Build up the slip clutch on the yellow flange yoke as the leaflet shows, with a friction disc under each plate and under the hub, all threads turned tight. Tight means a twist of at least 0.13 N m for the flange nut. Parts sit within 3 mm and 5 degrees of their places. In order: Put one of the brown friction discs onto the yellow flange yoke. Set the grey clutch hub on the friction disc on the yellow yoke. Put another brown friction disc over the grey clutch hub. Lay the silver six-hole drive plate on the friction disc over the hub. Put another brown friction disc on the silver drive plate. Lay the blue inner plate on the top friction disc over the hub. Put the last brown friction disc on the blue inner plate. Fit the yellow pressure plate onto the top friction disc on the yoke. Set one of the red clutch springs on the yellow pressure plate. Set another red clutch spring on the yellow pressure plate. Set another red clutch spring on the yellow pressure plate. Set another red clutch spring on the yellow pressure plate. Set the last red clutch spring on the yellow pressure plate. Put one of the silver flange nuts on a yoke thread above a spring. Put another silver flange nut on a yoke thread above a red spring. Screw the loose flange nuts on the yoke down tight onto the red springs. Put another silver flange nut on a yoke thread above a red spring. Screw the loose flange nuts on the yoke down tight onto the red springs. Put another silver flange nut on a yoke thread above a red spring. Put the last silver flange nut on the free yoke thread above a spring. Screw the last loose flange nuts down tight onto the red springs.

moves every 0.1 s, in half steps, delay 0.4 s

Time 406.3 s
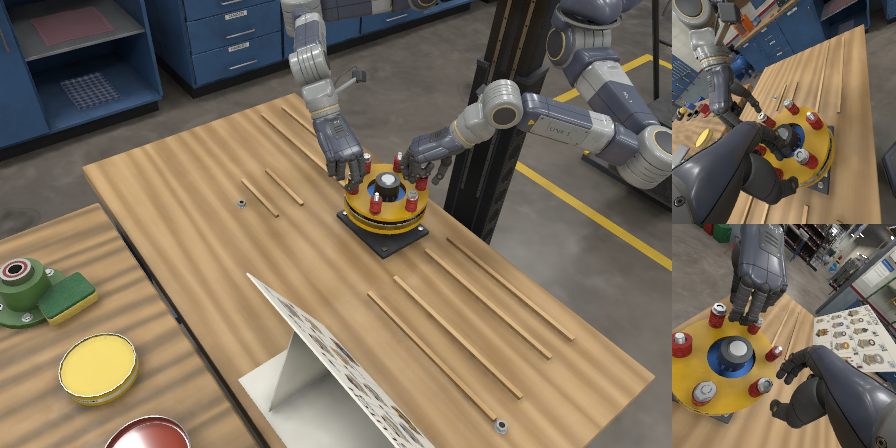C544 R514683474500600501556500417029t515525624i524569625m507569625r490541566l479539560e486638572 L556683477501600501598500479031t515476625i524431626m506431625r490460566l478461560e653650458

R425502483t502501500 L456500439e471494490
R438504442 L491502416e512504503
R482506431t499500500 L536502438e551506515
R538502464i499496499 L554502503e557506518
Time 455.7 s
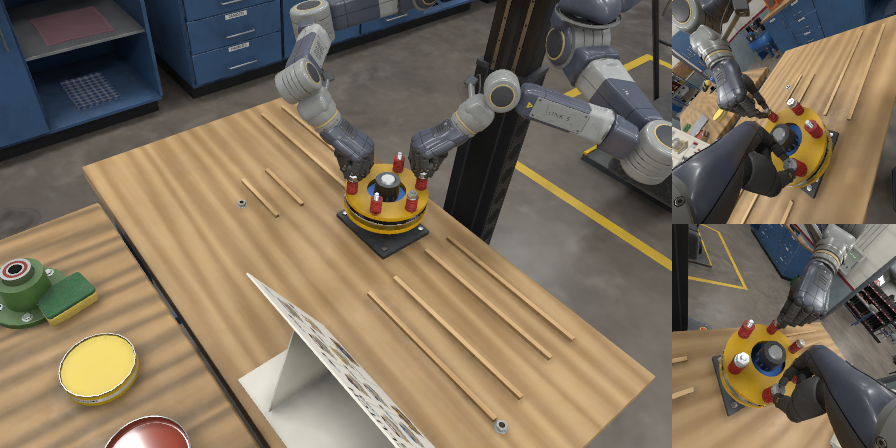C544 R517684479500600500596500473002t515535624i516560624m507545564r490543557l479541551e493639559 L555684484500600500600500505002t516464624i516439625m507455564r490457557l478459552e654647458

R504500504500532500500t509538480m500501499l500501499 L500500502500532500500
R504500504500532500500 L500500502500530500500e492500499
R504500504500532500500t512537480 L498500504500530500500
R504500504500530500500 L498500504500530500500t498463480m499500499r500500499l500500499
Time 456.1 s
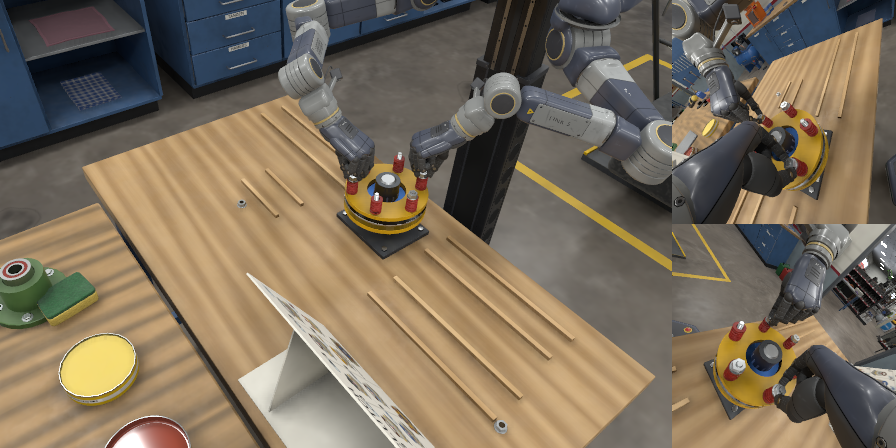C544 R517684480500600500590500456002t512535624i516559624m507545564r490543557l479541551e490639563 L555684484500600500599500487002t518464624i516440625m507455564r490457557l478459551e654648458

R504500504498518500500t516537480i506471484 L500498504502520500500
hold
Lt495463480
hold
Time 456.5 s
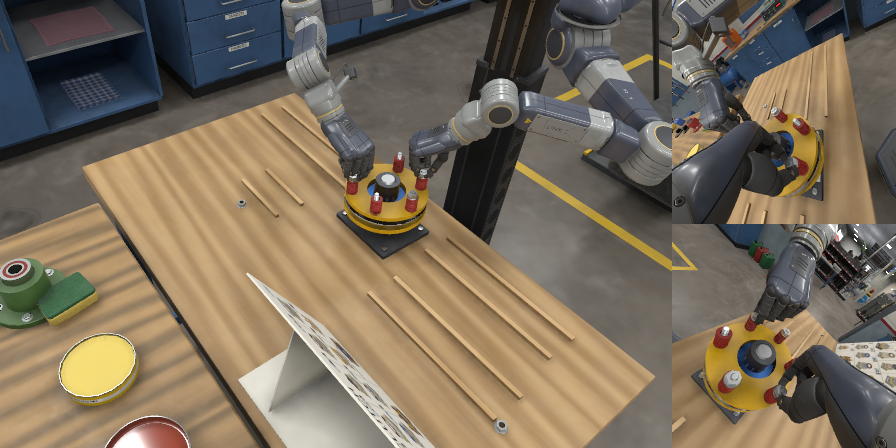C544 R517684480500600500577500436002t508535623i516559624m507545563r490543556l478542551e487639570 L555684483500600500594500465002t523464624i516440625m507455564r490457556l478459551e653648458

Rt518538480i505472485 Lt494463480
hold
hold
Rt519538479 Lt493463480i508537478
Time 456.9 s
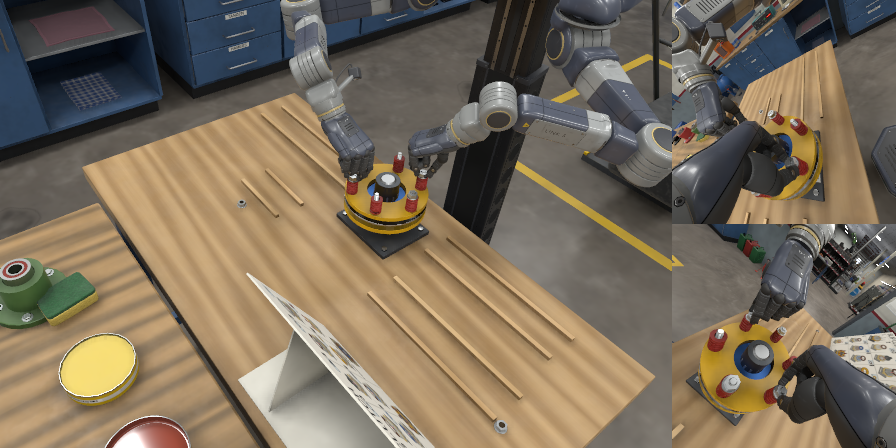C544 R517685480500600500574499433002t508535623i517558623m507545563r490543556l478542551e486640572 L555684483500600501591500459002t523464624i516440625m506455563r490457556l478459551e652649458

hold
hold
hold
Lt492463480
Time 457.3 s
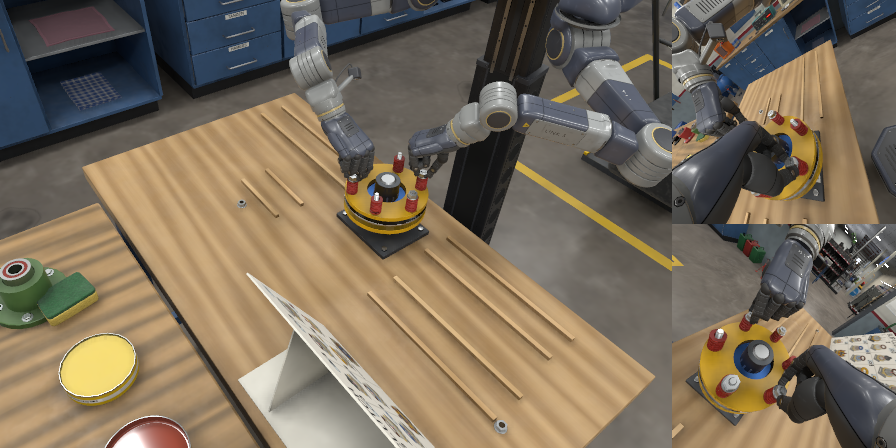C544 R517684480500600499574499433002t508535623i517559623m507545563r490543556l478542551e486640572 L555684483500600501591500459002t522464624i516440625m506455563r490457556l478459551e652649458

Rt520539478
hold
hold
hold
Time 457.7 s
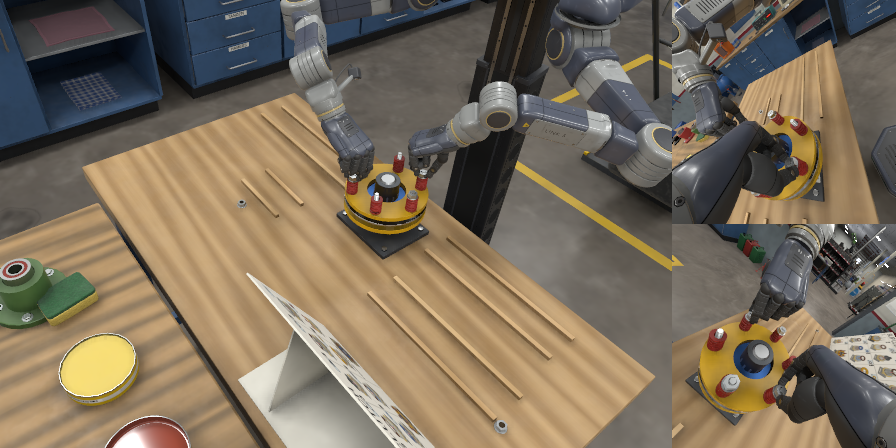C544 R517684480500600499574499433002t509535623i517559624m507545563r490543556l478542551e486640572 L555684483500600501591500459002t522464624i516440625m506455563r490457556l478459551e652649458

R504500504502508500500 Lt492463480i508538477
R504500504502514500500
R506500506500516500500
R506500506500516500500e495490510 L500500504
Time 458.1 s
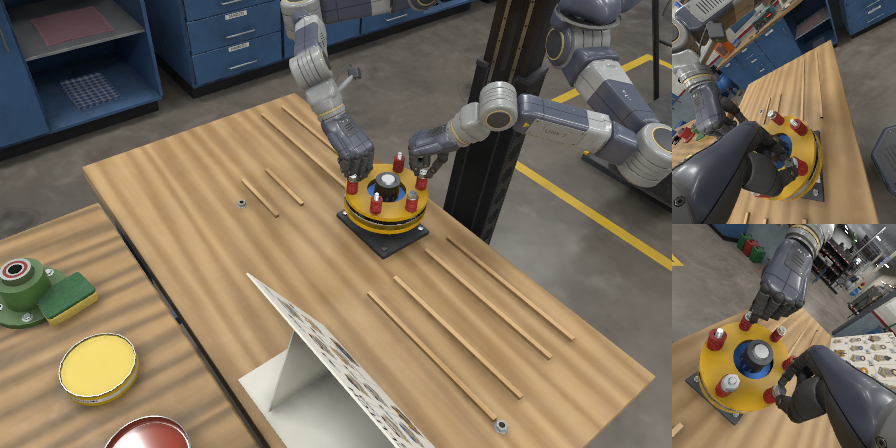C544 R517684480500600499574499433002t510535624i517559624m507545563r490543556l478542551e486640572 L555684483500600501591500460002t521464624i516440625m506455563r490457556l478459551e652649458

R504500504500516500500 Lt491463480
R506500504500516500500
hold
hold
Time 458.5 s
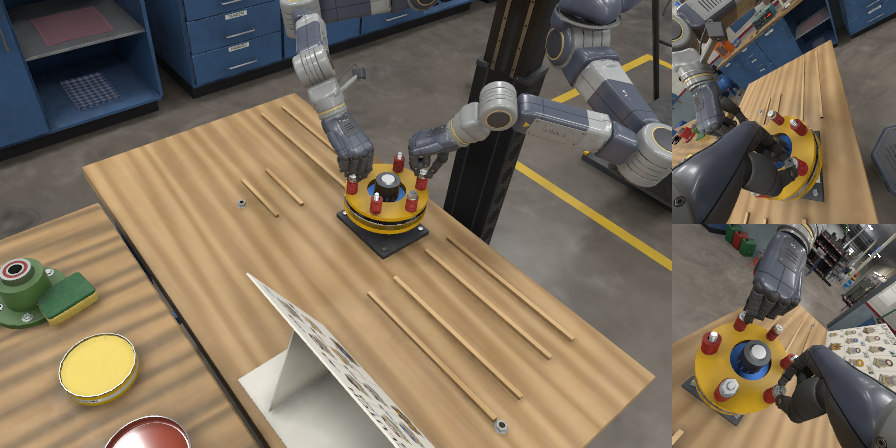C544 R517684480500600500567500426002t510535624i517559624m507545563r490543556l478542551e486639573 L555684483500600501592500460002t520465624i516440625m506455563r490457556l478459551e652649458

hold
hold
R504500504500508500500 Lt496480492i504521491
R506500504500514498500 Lt501500500i500501500
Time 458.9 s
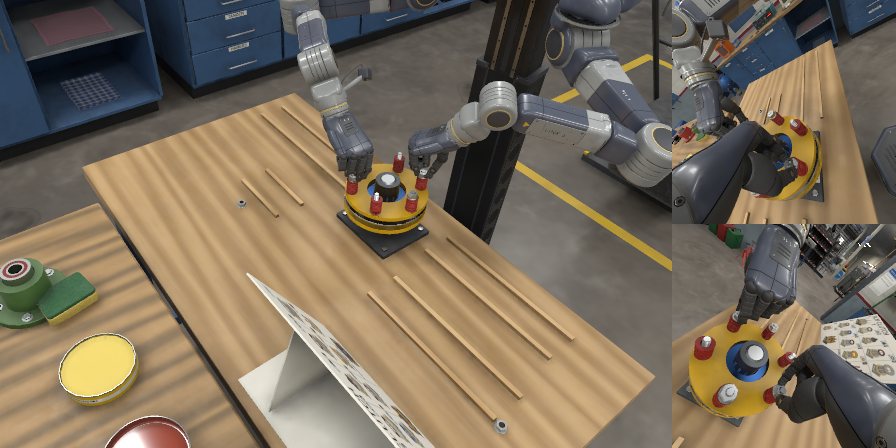C544 R517684480500600500562500421002t510535623i517559624m507545563r490543556l478542551e485638575 L555684483500600501592500460002t519465624i516440625m506455563r490457556l478459551e652649458

R506500504500516500500 L502498506t500501500i500498500
R506500504502518500500 L505498510t499502500i499497500
R506498504502518500500 Lt499502500i500497500
R506498504500516500500 Lt499509500i500493500m500500502r500501502l500501501
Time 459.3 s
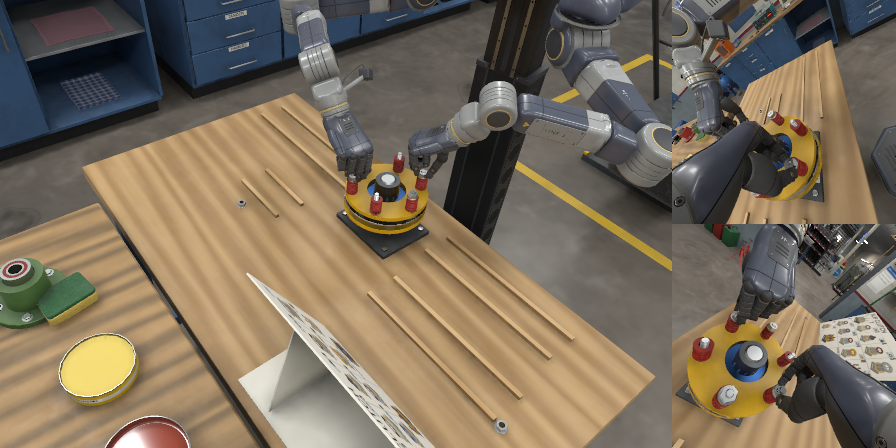C544 R517684480500600500560500420002t510535623i517559624m507545563r490543556l478542551e485637575 L555684483500600501592500460003t519465624i516440625m506455563r490457556l478459551e652649458

Lt497508500i500493500m500503504r500503503l501502505
Li500496500m500500505r500501505l501501504
Lt497501500m500500506r500501504l501502504
Li500501500m500500506l501501504
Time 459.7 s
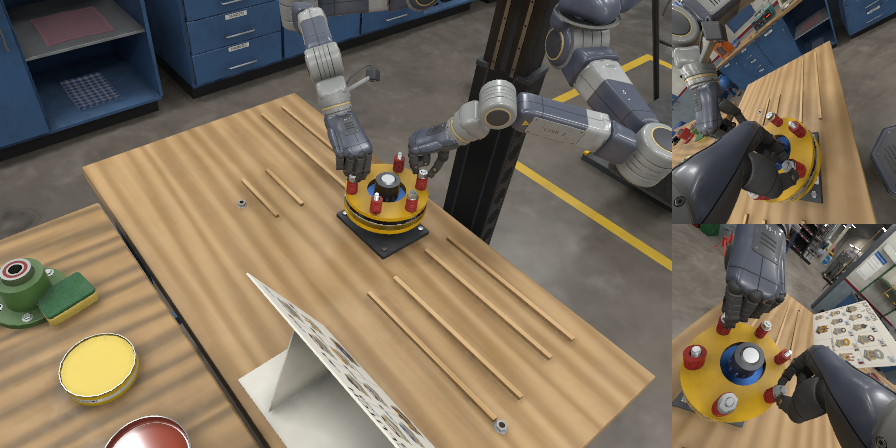C544 R517684480500600500549500413002t509535623i518559624m507545563r490543556l478542551e484636576 L555684484500600501591500459009t519469625i515435625m506455563r490457556l478459551e652649458

Lm500500505r500500502l500500504
Lm500500502r500500502
L504498502m500500502r500500502
Lr500500502
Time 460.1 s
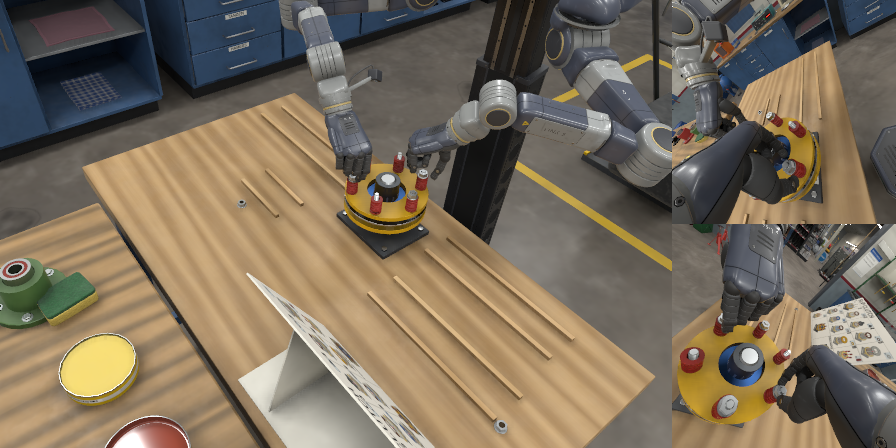C544 R517684480500600500547500412002t509535623i518559624m507545563r490543556l478542551e484636577 L555684484500600501591500459018t516476625i515430625m506456568r490459561l478461555e652649458

Lr500500502
hold
Lr500500502
hold
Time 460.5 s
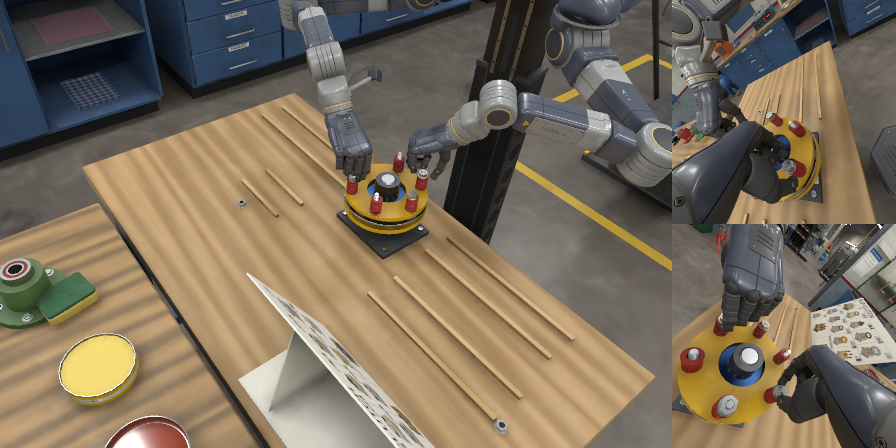C544 R517684480500600500547500412002t509535623i518559624m507545563r490543556l478542551e484636577 L555684484500600501591500459017t515476625i515430625m506457573r490459564l478461559e652649458

hold
hold
hold
hold
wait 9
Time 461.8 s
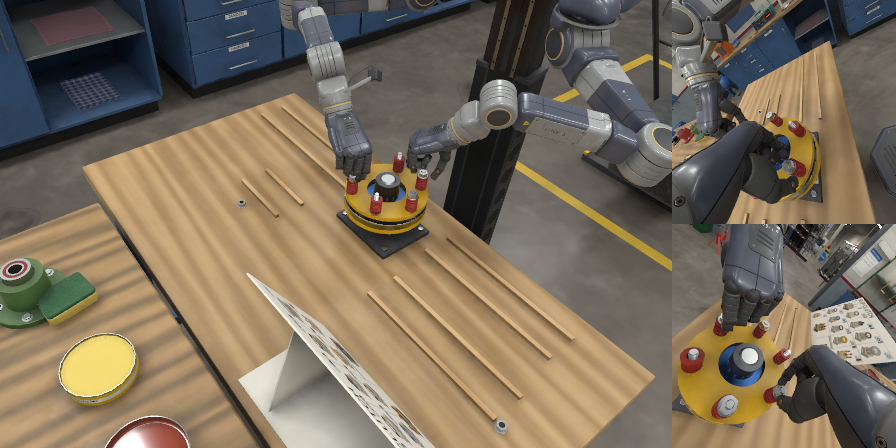C544 R517684480500600500547500412002t509535623i518559624m507545563r490543556l478542551e484636577 L555684484500600501591500459017t515476625i515430625m506457574r490459566l478461559e653649458

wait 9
R502498502500500500500
hold
hold
hold
R502498502500500500500
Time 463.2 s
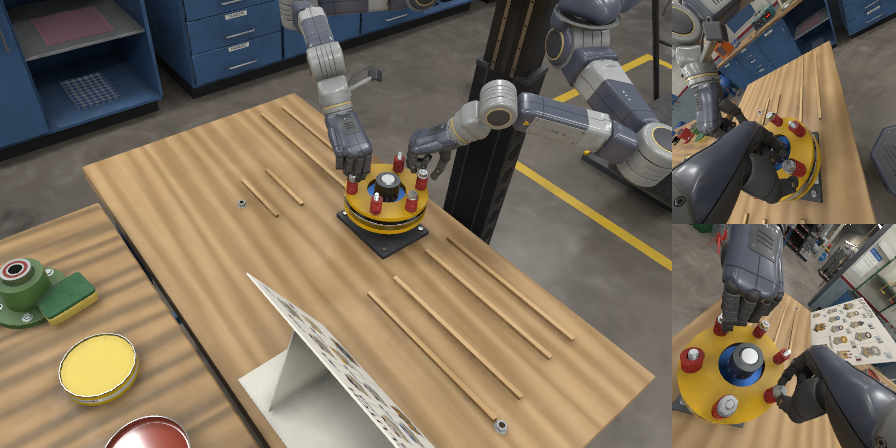C544 R517684480500600500547500412002t509535623i518559624m507545563r490543556l478542551e484636577 L555684484500600501591500459017t515476625i515430625m506457574r490459566l478461559e653649458

hold
hold
hold
Rt515529487i502479490
Rt505509498i500494498
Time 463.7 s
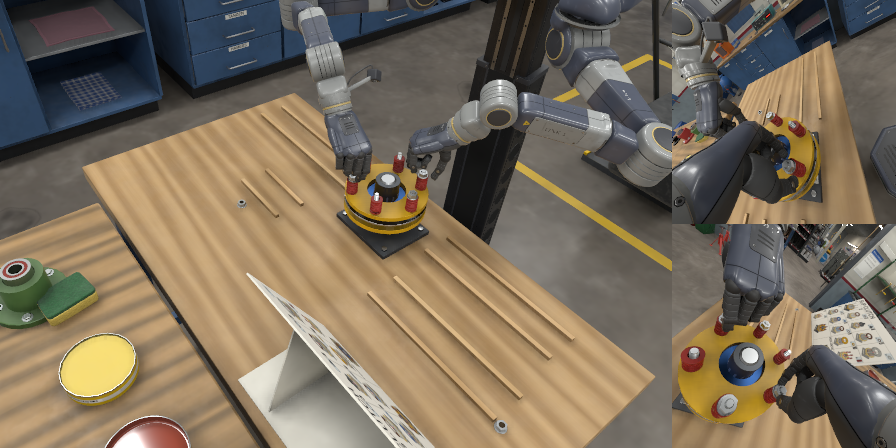C544 R517684480500600500548500412002t509535623i518559624m507545563r490543556l478542551e484636577 L555684484500600501591500459017t515476625i515430625m506457574r490459566l478461559e653649458

Rt499499500i498501500
Rt498497500i495503500
Rt501497499i499503500
Rt502496499i499505500m500500501
Rt505491500i498508501m500499505r500498504l500499501
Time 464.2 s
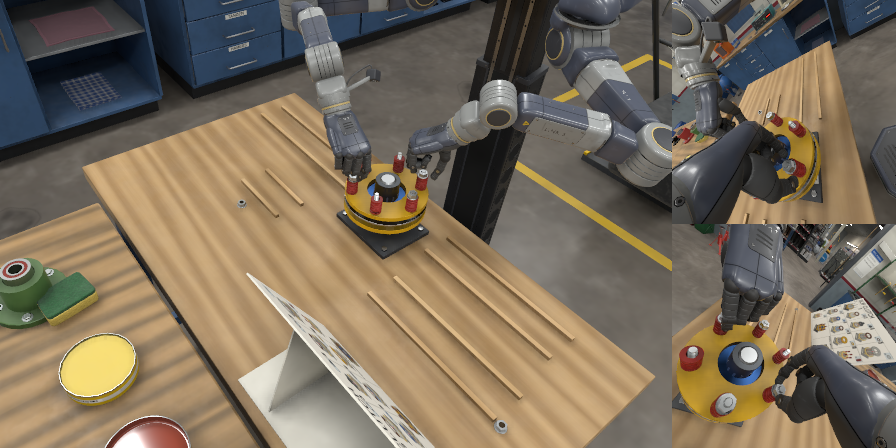C544 R517684480500600500548500412003t510534624i521559624m507545563r490543556l478542551e484636577 L555684484500600501591500459017t515476625i515430625m506457574r490459566l478461559e653649458

Rt506491501m500499506r500499504l501498505
Rt504496501i498503501m499500506r500499507l500498504
R498498502500502500500t502500501m499500505r500499505l501498506
R498498500500504500500m500499505r500499505
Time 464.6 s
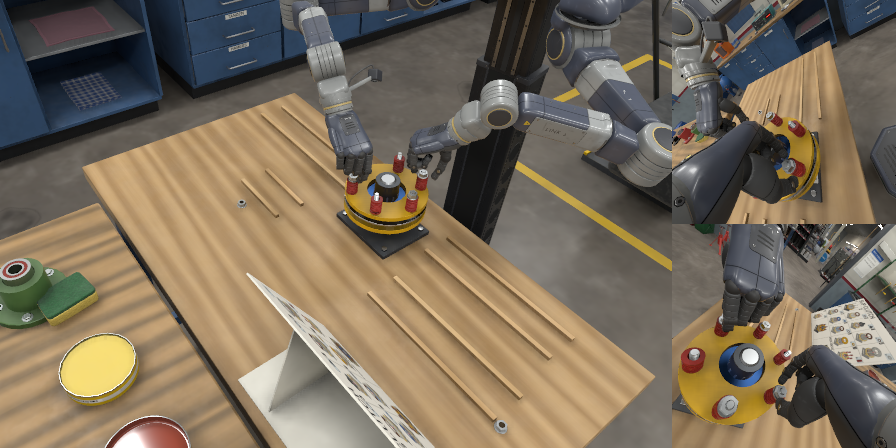C544 R518684480500600500548500412010t509529623i518564624m507545563r490543556l478542551e484636577 L555684484500600501591500459017t515476625i515430625m506457574r490459566l478461559e653649458

Ri499500500r500500502l501500504
Rr500500501l500500502
hold
hold
